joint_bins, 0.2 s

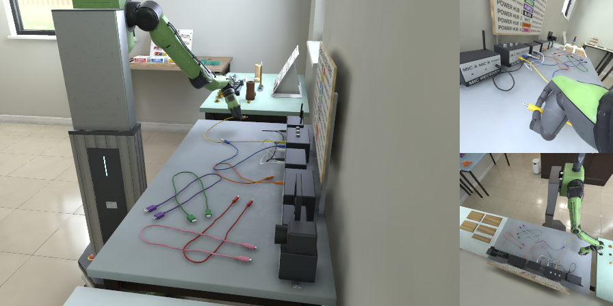R joints 15 33 59 -110 162, 322 -544 58, -2 -36 -93, -99 -9 6, 0, tips 17 35 105, 19 56 107, 7 44 62, -10 42 56. Torso joints 833. Base. Camera -1468 -599 663, 91 6 -41, 6 -100 0

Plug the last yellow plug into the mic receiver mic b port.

114 136 172 127 107 0 129 131 126 129 126 127 128 128 128 128 128 128 128 128 128 128
